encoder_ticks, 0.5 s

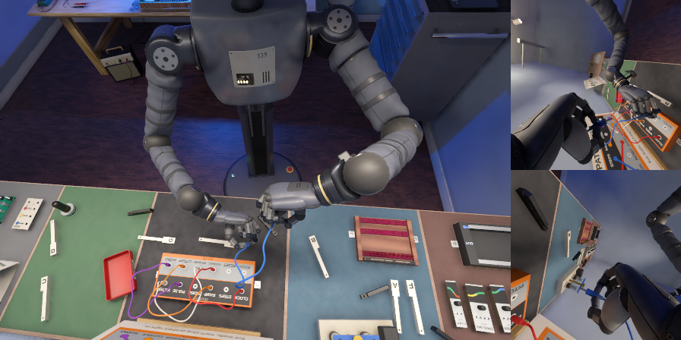R joints 15 27 -26 108 66 -44 -109, 557 -64 202, 87 27 -41, -29 96 0, 0, tips 18 35 106, 19 55 108, 7 45 62, -10 43 56, -22 42 51. L joints 65 27 -43 96 95 -73 -70, 549 1 407, 45 -40 -80, 46 87 -17, 0, tips 18 -35 106, 19 -55 108, 7 -45 62, -10 -43 56, -22 -42 51. Torso joints 844. Base. Camera 698 -14 944, -47 -1 -88, 8 99 -6
2216,2352,1754,3275,2801,1548,802,0,18,35,106,19,55,108,7,45,62,-10,43,56,-22,42,51,2783,2354,1554,3144,3124,1222,1252,0,18,-35,106,19,-55,108,7,-45,62,-10,-43,56,-22,-42,51,844,0,0,2048

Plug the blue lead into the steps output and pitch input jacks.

2175,2346,1790,3275,2717,1576,886,0,19,43,103,20,49,104,7,45,62,-10,43,56,-21,41,52,2611,2353,1510,3133,2970,1453,1056,0,18,-44,102,21,-46,102,7,-45,63,-10,-43,55,-21,-41,52,843,0,0,2048
